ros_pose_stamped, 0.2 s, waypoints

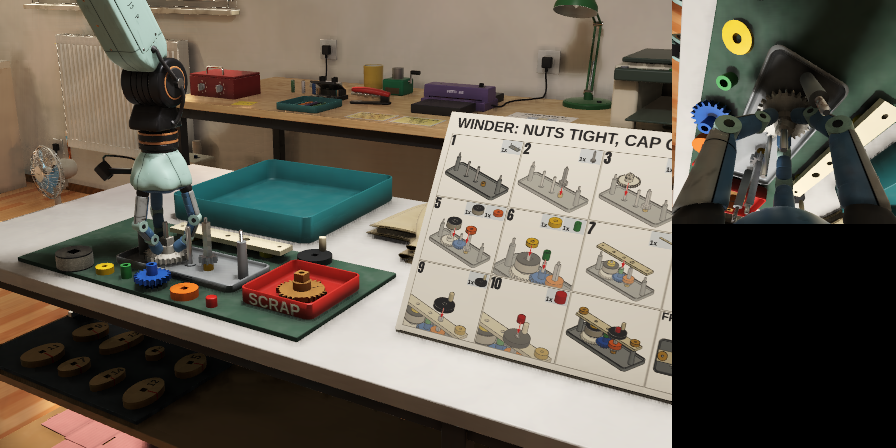R 488 49 42, -3 -1 -100, 100 -4 -3, 19, tips 0 -16 146, 15 9 146, -17 10 146. Base. Camera -369 -826 460, 80 52 -31, 54 -84 -1
pose: {position: {x: 0.4883, y: 0.0491, z: 0.0416}, orientation: {x: -0.721, y: -0.693, z: 0.012, w: 0.007}}
gripper: {position: 0.0194}
thumb: {thumb_x: 0.0000, thumb_y: -0.0162, thumb_z: 0.1464}
index: {index_x: 0.0147, index_y: 0.0088, index_z: 0.1461}
middle: {middle_x: -0.0172, middle_y: 0.0099, middle_z: 0.1460}
base: {forward: 0.0000, left: 0.0000, turn_left: 0.000}

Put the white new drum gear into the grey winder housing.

pose: {position: {x: 0.4882, y: 0.0491, z: 0.0383}, orientation: {x: -0.721, y: -0.693, z: 0.012, w: 0.007}}
gripper: {position: 0.0044}
thumb: {thumb_x: -0.0010, thumb_y: -0.0072, thumb_z: 0.1424}
index: {index_x: 0.0047, index_y: 0.0046, index_z: 0.1412}
middle: {middle_x: -0.0057, middle_y: 0.0019, middle_z: 0.1400}
